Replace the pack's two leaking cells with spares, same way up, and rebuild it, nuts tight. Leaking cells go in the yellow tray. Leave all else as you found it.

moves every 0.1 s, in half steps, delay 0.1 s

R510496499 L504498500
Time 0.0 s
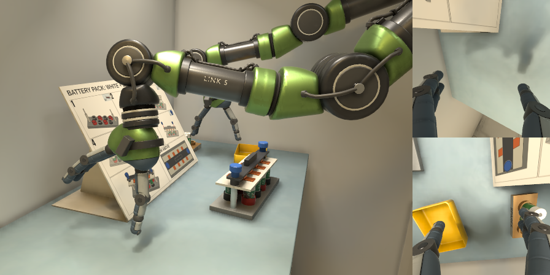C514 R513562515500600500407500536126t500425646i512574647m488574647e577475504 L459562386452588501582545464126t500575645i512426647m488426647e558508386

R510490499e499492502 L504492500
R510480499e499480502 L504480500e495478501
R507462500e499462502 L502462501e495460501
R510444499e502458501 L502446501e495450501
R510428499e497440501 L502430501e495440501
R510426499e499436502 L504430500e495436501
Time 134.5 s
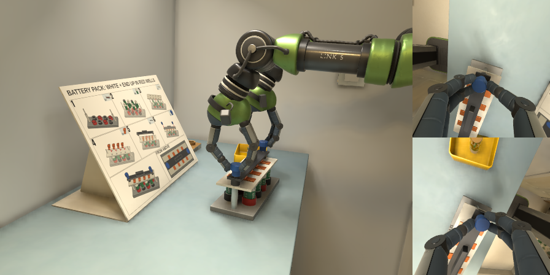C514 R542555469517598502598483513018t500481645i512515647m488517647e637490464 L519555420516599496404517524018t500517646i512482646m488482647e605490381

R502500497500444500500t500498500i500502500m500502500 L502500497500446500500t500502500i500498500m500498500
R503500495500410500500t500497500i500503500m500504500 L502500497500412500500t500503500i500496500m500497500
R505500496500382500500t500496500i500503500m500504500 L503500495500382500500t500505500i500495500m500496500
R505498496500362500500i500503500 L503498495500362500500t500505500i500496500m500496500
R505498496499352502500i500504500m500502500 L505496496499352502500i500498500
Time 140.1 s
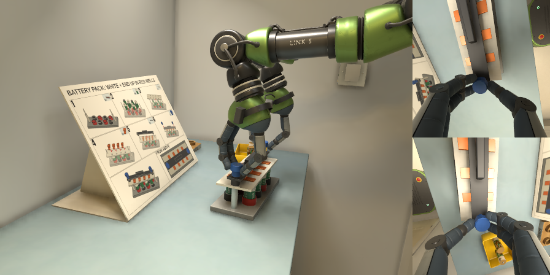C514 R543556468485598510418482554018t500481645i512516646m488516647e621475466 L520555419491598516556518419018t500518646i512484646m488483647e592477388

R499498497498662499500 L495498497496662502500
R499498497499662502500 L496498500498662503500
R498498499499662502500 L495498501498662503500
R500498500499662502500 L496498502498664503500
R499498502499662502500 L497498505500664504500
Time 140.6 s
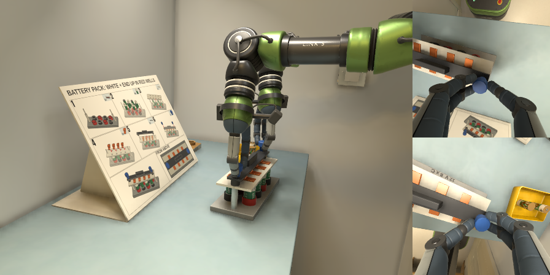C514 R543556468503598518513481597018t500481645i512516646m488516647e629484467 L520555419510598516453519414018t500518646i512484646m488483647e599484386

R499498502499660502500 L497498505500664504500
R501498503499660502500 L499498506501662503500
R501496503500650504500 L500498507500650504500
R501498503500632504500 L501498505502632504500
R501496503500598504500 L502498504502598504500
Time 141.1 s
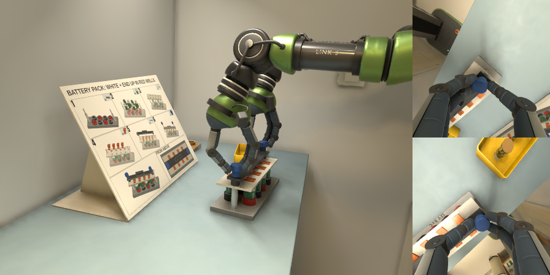C514 R543556468517598506592482536018t500481645i512516646m488516647e636489465 L519555420519598499402519501018t500518646i512484646m488483647e604490382

R502496501501558503500 L502498504502558504500
hold
hold
L502498501502502501500
hold
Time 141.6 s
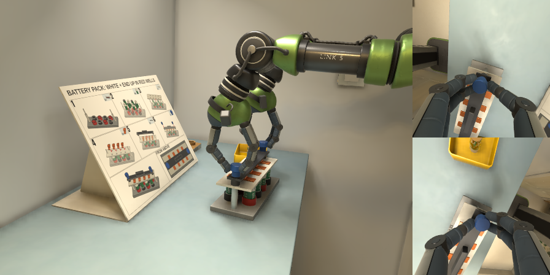C514 R542556468517598502598483512018t500481645i512516646m488516647e637490464 L519555420517598495405517526017t500518645i512484646m488483647e605490381

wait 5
Li500507498m500510497
hold
hold
R503496499500496500500t500505498i500497499m500496498 L504498500500496500500t500495499i500504499m500505499
R503496499500488500500t500499500i500499500m500499500 L503498499500488500500t500501500i500501500m500501500
R504496498500468500500t500498500i500501500m500501500 L503498499500468500500t500502500i500498500m500499500
R504496498500444500500t500497500i500503500m500503500 L504498498500446500500t500502500i500497500m500497500
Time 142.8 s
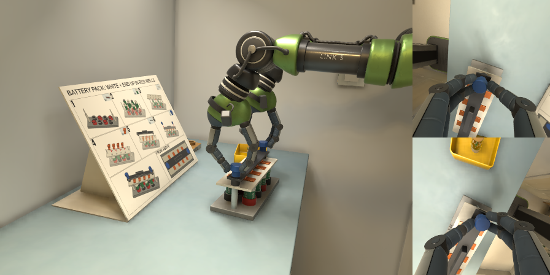C514 R543556468517598503597483518020t500480645i512517647m488517647e637490464 L519555420517598497404517520020t500519646i512483647m488482647e605490381

R505496496500412500500t500496500i500504500m500504500 L504498498500412500500t500503500i500496500m500496500
R507498497500382500500m500504500 L503498495500382500500t500504500i500495500m500495500
R507500497498362499500t500499500i500503500m500505500 L503498495499362502500t500504500
R505500496498352499500i500502500m500503500 L503498495499352502500t500503499m500498499
R504498498497350501500t500500501i500502500 L504498498497350501500t500501500
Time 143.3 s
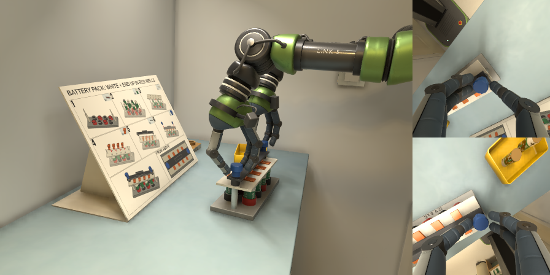C514 R543555468511598515557481580028t500476645i512521647m488522647e633487466 L520556419515598510417518447030t500524646i512477647m488477647e603488384

R507498497497350501500 L502496497497348501500
R505496499497350501500t500499500 L505496496497348501500
R505496499498348499500 L505496496497350501500
R507496500498348499500 L507496497498350499500
R507496500498348499500 L507498497498350499500
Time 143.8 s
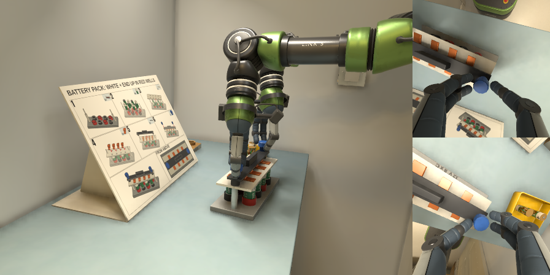C514 R543556468492598517459482589030t500476645i512523647m488523647e626480467 L520555420499598518504518402031t500525646i512477647m488477646e596481388

R507498500498350499500 L508498498498350499500
R507498500499350497500 L507496500498350499500
R508496502501350498500 L506496501500350500500
R506496501501350498500 L506496501501348498500
R507496504501350498500 L506496501501348498500
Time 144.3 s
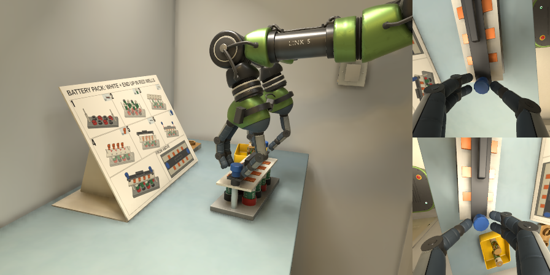C514 R543556469482598502402482510030t500476645i512523647m488523647e621475465 L520556420484598508587518454031t500525646i512477647m488477646e590476387

R505496503501350498500 L506496501501348498500
R503496502501348498500 L505496503501350498500
R503498502501348498500 L505496503501350498500
R502498504503348499500 L503498502501350498500
R502498504503350499500 L503498502501348498500
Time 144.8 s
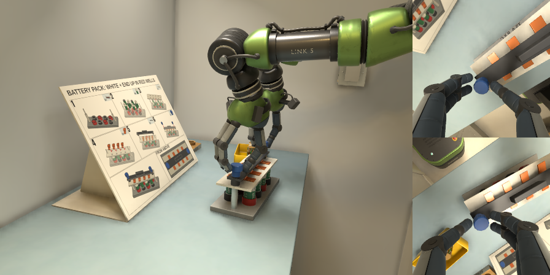C514 R543555469490598485442482420030t500476645i512523647m488523647e624479462 L520555420485598490584518552031t500525646i512477647m488477646e593480383

R502498501502350501500 L502498501501348498500
R500498500502348501500 L501498503502348501500
R500498500502348501500 L501498503502350501500
R500498500502348501500 L502498501502350501500
R500498500502350501500 L500498500502350501500
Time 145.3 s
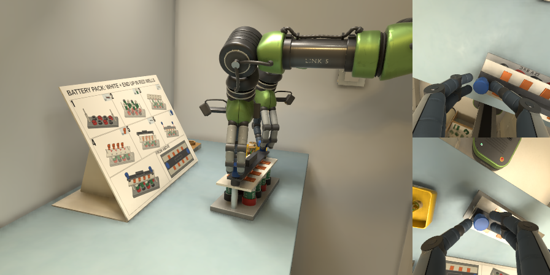C514 R543555468508598483540482410030t500476645i512523647m488523647e632486461 L520555420501598482497518598031t500525646i512477647m488477646e600487380

R500498500501354503500 L498498499501352503500
R500498500501368503500 L499498502501368503500
R500498500501390503500 L499496502501390503500
R499498502501428503500 L501498503501428503500
R502498501
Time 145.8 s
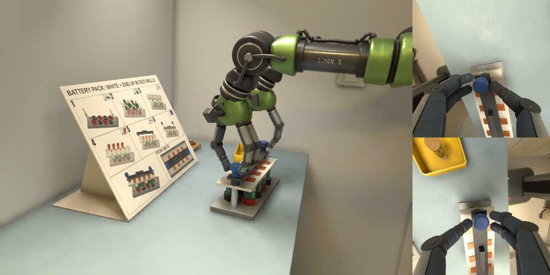C514 R543555468517598495594482472030t500476645i512523647m488523647e636489463 L519555420514598489423518562031t500525646i512477647m488477646e604490380

R502498501499486502500
L503498499
hold
L503498499500500500500
R503498499500504500500t500505500i500495500m500494500 L503498499500502500500t500494500i500506500m500505500
R503498499500508500500 L503498499500508500500
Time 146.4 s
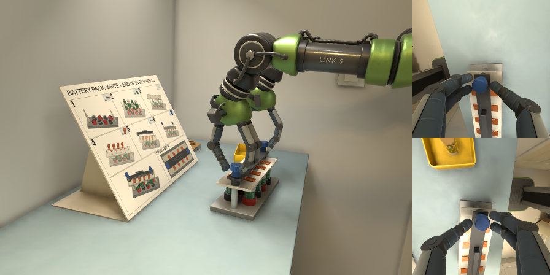C514 R542555469517598496596483477029t500476645i512522647m488522647e637490463 L519555420514598490420517557029t500524646i512478647m488477646e605490380

R504498500500526500500i500495500m500494500 L504498500500526500500t500494500
R503498502500552500500t500505500i500495500m500494500 L504498500500552500500t500494500i500506500m500505500
R505498503500586500500t500499500i500495500m500494500 L506498501500586500500t500499499i500506499m500505500
R505498503500618500500t500499500i500495500m500499499 L507498500500618500500t500498499i500501499m500501500
R508500502500642500500t500503499i500498499m500497498 L509498501501642498500t500494498i500503499m500502499
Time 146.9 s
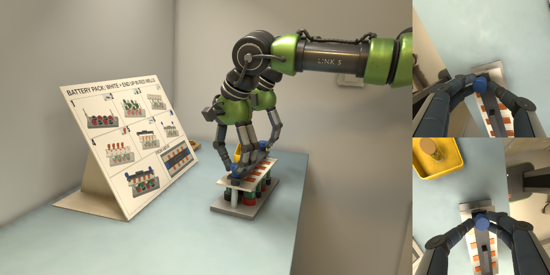C514 R543555469514598489579482442020t500479646i512515647m488516648e636489463 L520555420509598484448518584020t500520646i512484647m488483647e603490380

R505500503502654501500t500509497i500498498m500495497 L508498502501654498500t500489496i500504498m500503498
R505498503503660499500t500513496i500497498m500492497 L509500501503660499500t500486495i500507497m500505498
R506498501503662499500i500496498 L508498498503662499500
R507496500503662499500i500495498m500491497 L509498496501662498500
R505496499501662498500t500509497 L508498495501662498500t500489496i500507498m500506498
